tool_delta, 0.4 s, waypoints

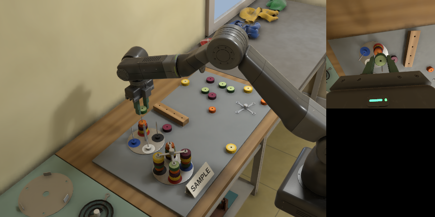R -137 849 1044, 0 100 0, 64 0 77, 35. Base. Camera 983, -4 63 77, 100 6 0

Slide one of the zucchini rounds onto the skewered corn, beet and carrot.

R499490505500500500499 B500500500
